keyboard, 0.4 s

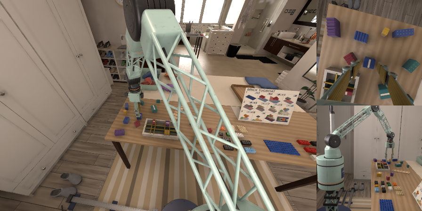R -178 702 684, 0 100 0, 3 0 100, 66. Base. Camera 783, 0 67 74, 100 0 0

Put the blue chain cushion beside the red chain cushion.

> d1 f21 e7
